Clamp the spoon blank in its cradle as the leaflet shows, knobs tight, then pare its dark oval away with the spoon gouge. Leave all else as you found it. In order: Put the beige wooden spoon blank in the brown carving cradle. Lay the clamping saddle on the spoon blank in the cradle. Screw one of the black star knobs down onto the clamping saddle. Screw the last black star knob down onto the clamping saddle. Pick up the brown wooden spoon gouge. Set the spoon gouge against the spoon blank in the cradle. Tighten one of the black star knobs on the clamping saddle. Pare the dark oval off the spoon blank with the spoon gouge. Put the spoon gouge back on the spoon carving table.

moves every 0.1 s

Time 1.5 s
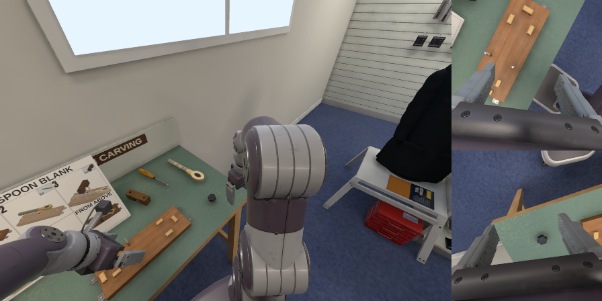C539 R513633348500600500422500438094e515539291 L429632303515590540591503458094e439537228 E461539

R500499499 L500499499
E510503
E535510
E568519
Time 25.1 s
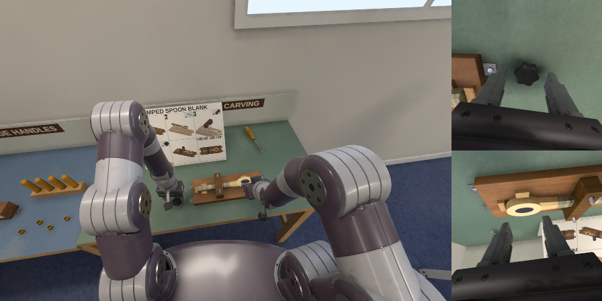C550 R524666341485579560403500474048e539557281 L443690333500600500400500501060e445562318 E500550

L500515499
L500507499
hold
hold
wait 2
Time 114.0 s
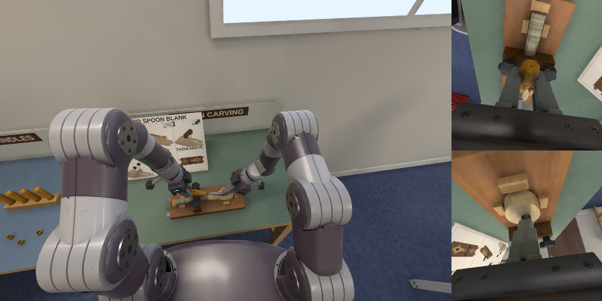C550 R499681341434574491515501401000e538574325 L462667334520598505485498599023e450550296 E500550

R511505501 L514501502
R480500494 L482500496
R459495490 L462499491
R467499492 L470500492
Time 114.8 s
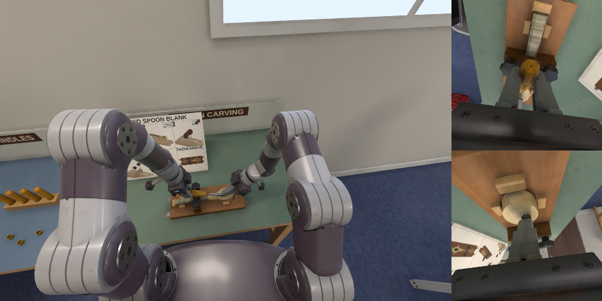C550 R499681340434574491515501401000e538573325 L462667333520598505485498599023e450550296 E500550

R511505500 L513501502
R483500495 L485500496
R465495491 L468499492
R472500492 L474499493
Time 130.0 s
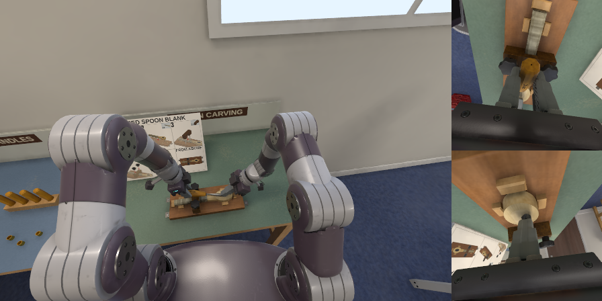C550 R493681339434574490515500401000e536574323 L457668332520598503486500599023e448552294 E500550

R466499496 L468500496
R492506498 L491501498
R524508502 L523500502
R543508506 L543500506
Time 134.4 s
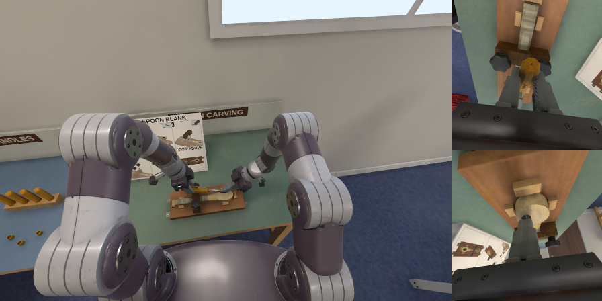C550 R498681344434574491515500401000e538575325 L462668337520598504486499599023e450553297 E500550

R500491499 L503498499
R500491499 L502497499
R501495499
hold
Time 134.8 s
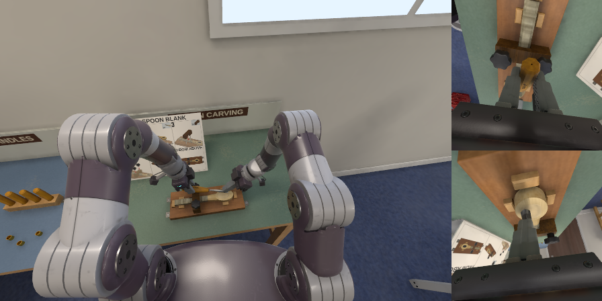C550 R498679343434575491515500401000e539573323 L463667337520598504486499599023e451552296 E500550

hold
hold
hold
hold
L499500498
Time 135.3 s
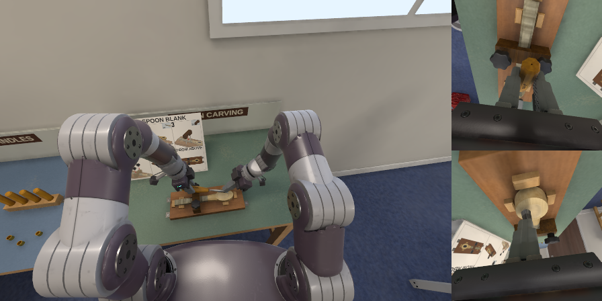C550 R498679343434575490515500401000e539573323 L463667337520598503486499599023e451552296 E500550

hold
hold
hold
R492498497 L492498498
R484497496 L484498497
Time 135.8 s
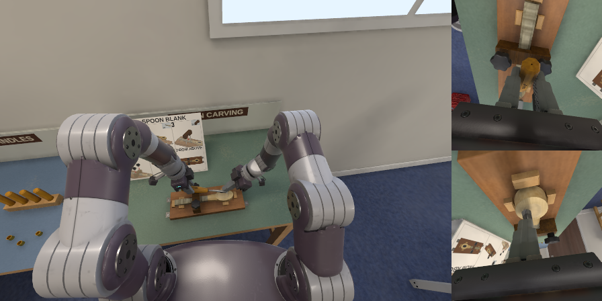C550 R497679343434575491515500401000e537572323 L461667336520598503486499599023e450552295 E500550

R480498496 L480499496
R481500496 L481500496
R487503497 L487502497
R496506498 L495504498
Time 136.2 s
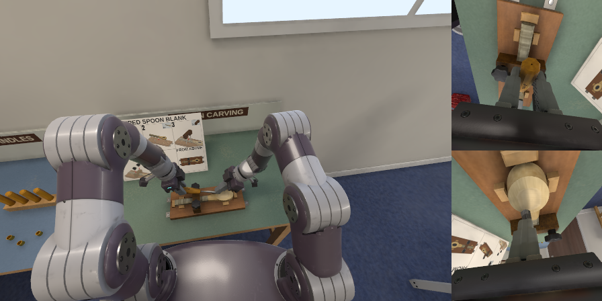C550 R489679342434575490515500401000e533573322 L454668335521598504486499599023e447553295 E500550

R500507499
R501506500
R501503499
hold
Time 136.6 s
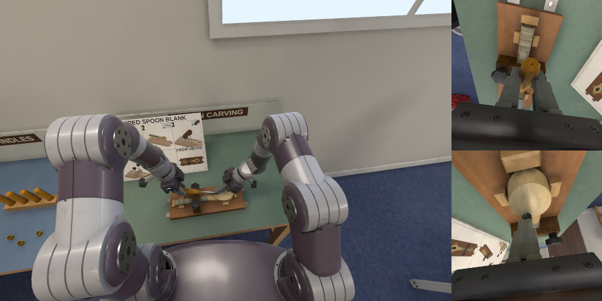C550 R489681342434574491515500401000e532575324 L453668335520598504486499599023e446553296 E500550

hold
hold
hold
R500504499 L501500500
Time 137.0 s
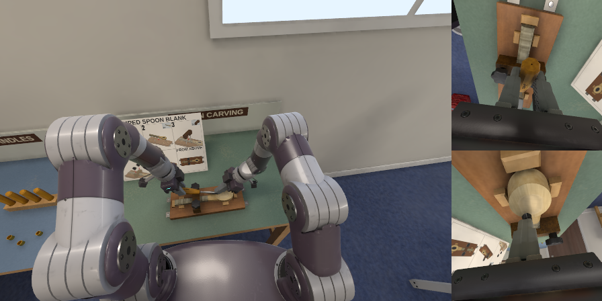C550 R489681342434574491515500401000e532575324 L453668335521598503486500599023e446553296 E500550

R503506499 L503500502
R516507501 L517500504
R529507503 L531500505
R524506502 L528500504
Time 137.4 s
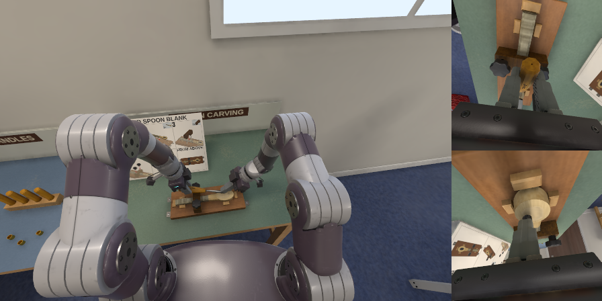C550 R498682344434574491515501401000e538575325 L461668337519598504486499599023e450553297 E500550

R508504499 L512500502
R482499494 L486500496
R465494490 L468499492
R470499491 L473500493
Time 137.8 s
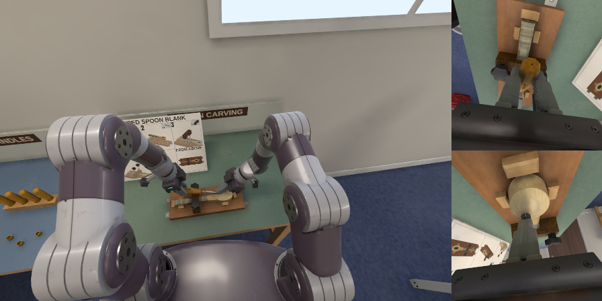C550 R489681341434575490515500401000e533574323 L453668335521598504486499599023e447553295 E500550

R492506495 L493501496
R521508502 L522500502
R539508505 L540500505
R532507504 L534501505
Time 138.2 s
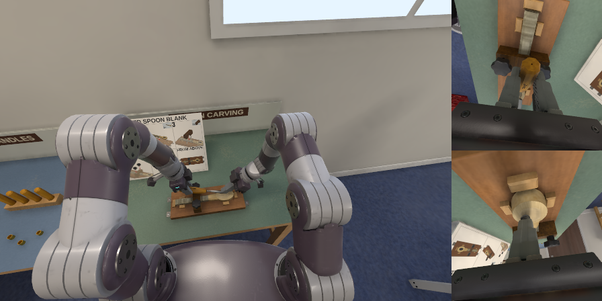C550 R498682343433574491515501401000e538575325 L462668337519598504485498599023e450553296 E500550

R510505500 L513501501
R479499494 L483500495
R458494489 L462499491
R466499491 L469499492
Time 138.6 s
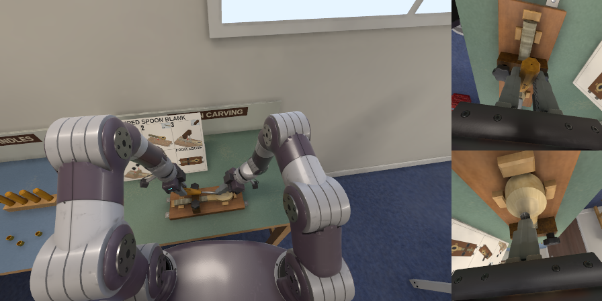C550 R489681340434575490515500401000e533574322 L453668334521598503486499599023e447553294 E500550

R492507496 L492501496
R523508502 L523500502
R542508505 L543500506
R534507504 L536501505
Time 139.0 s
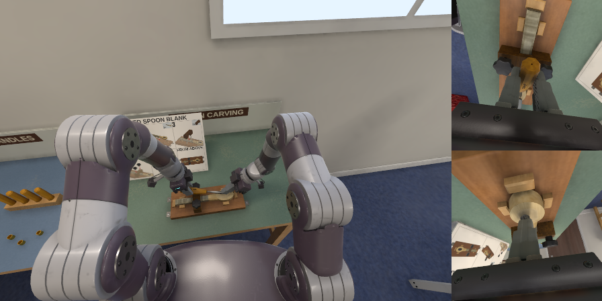C550 R499682342433574491515501401000e538575325 L463668336519598504485498599023e450553296 E500550

R510505501 L513501502
R478499494 L481500495
R457494490 L461499491
R466499491e479496493 L468500491e485498499
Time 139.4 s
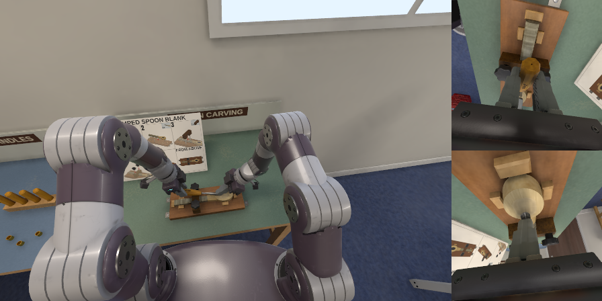C550 R489681339434575490515500401000e533573322 L454668333521598503486500599023e447553294 E500550

R492506496 L491501496
R523508502 L523500503
R542508505 L543500506
R534507504 L536501505
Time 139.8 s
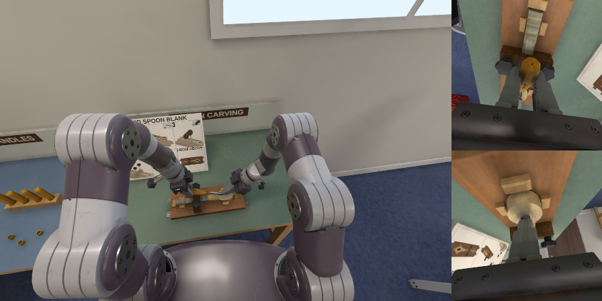C550 R499682341433574491515501401000e538575324 L463668335519598504485498599023e451552296 E500550

R510505501 L513501502
R478499495 L482500496
R458494490 L461499491
R465499491 L468500491
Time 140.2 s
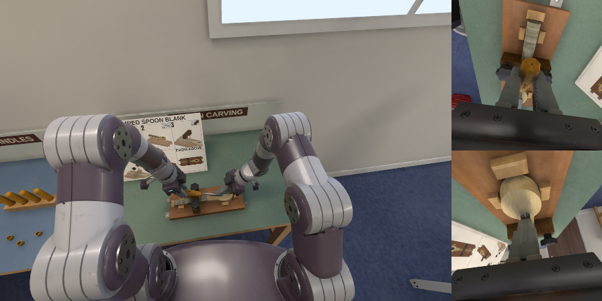C550 R489681338434575490515500401000e533573322 L454668332521598504486499599023e447552294 E500550

R491507495 L491501496
R523508502 L523500502
R543508505 L543500506
R534507505 L536501505
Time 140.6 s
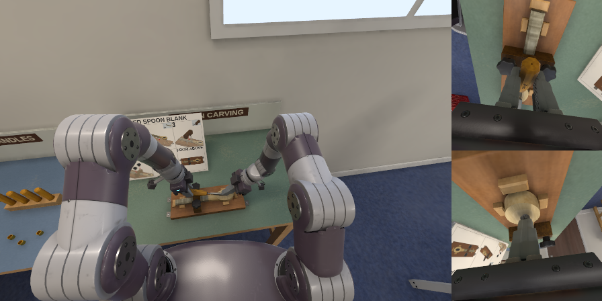C550 R499682340433574491514501401000e538575324 L463668334519598504485498599023e451552296 E500550

R510505501 L513501502
R479499494 L482500496
R459494490 L463499491
R467499491 L470500492
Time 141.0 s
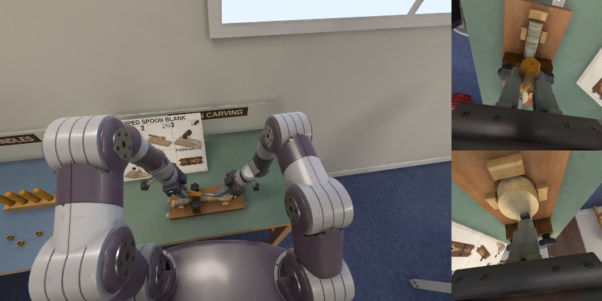C550 R489681338434575490515500401000e533573321 L454668331521598503486500599023e447552293 E500550

R489507495 L488501495
L500500499
R503507499
hold
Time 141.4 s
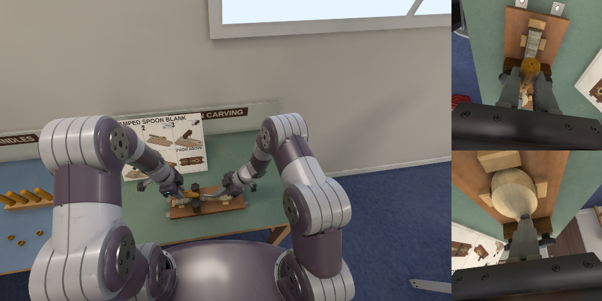C550 R488682338434574491515501401000e531574322 L453668332520598504486499599023e446552294 E500550

hold
R521507502 L522501503
R538507505 L540500505
R532507504 L534500504
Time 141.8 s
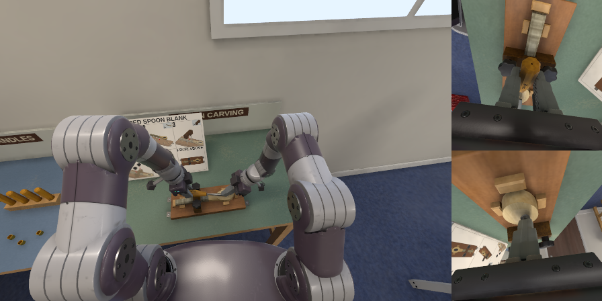C550 R499682340434574491515501401000e538574324 L463668333519598504485498599023e451552295 E500550

R511505501 L514500501
R483499495 L486500496
R465495491 L468499492
R471499492 L474499493
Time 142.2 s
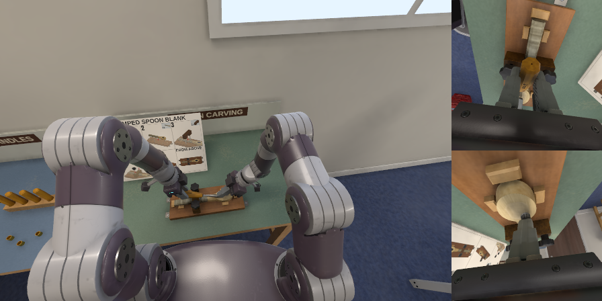C550 R490681337434575490515500401000e534573321 L455668331521598503486500599023e448552293 E500550

R492506496 L492501496
R518508501 L517500501
R532508504 L532500504
R526507503 L527501504
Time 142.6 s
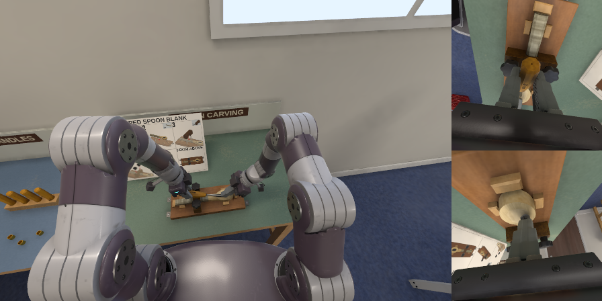C550 R498682339434574491515501401000e538574324 L462668332519598504485498599023e450552294 E500550

R509505501 L511501502
R485499497 L487500498
R468495494 L472499495
R474499495 L476500495
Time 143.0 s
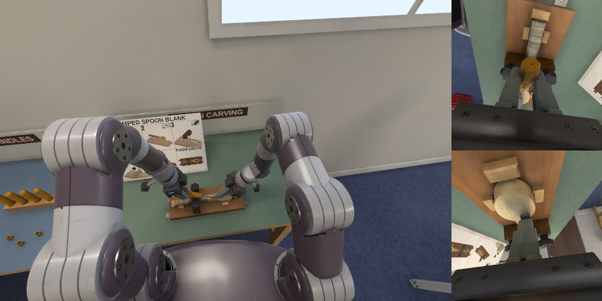C550 R490681337434575490515500401000e534573321 L455668331521598503486500599023e448552292 E500550

R494506498 L493501497
R518508502 L516500501
R532509504 L531500504
R526507503 L527501504
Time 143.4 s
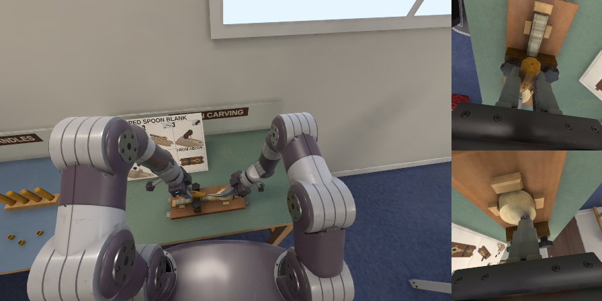C550 R498682339434574491515501401000e538574324 L462668332519598504485499599023e450552294 E500550

R508505501 L511501502
R483499498 L485500499
R464495497 L468499498
R471499497 L473500498
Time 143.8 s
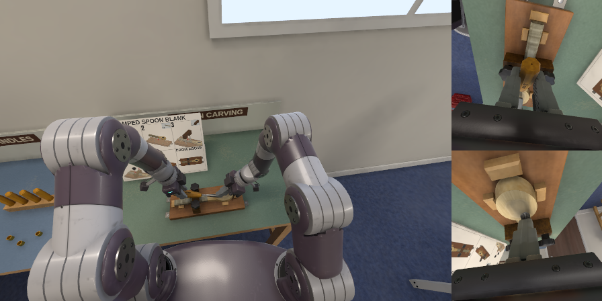C550 R489681337434575490515500401000e533573321 L454668331521598503486500599023e447552293 E500550

R493506498 L492501498
R522508502 L521500501
R540509505 L540500505
R532507504 L534501505
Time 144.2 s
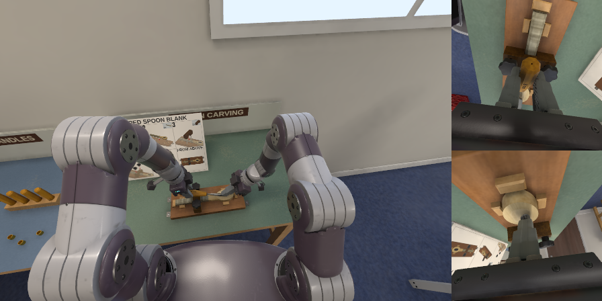C550 R499682340434574491515501401000e538575324 L463668333519598505485498599023e451552295 E500550

R510505501 L512501502
R480499497 L482501499
R459495495 L462500497
R466500496 L468499497
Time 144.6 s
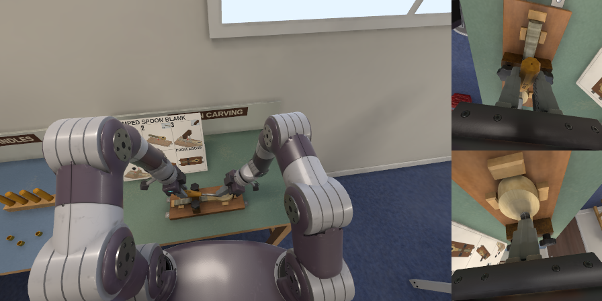C550 R489681338434575490515500401000e533573322 L454668332521598503486500599023e447552293 E500550

R492506498 L491500498
R524508502 L522500502
R543509505 L542500505
R535507505 L536501505
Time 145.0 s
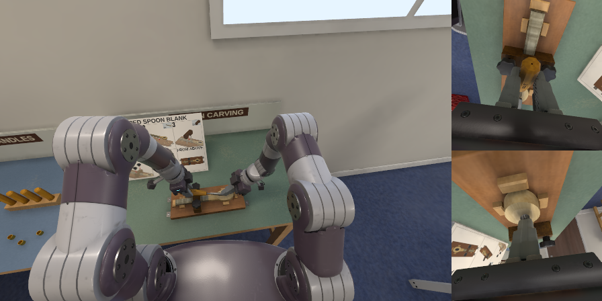C550 R499682340433574491515501401000e538575324 L463668334519598505485498599023e451552295 E500550

R512505502 L514501502
R479499498 L481501499
R457495496 L460500496
R465500496 L467500497
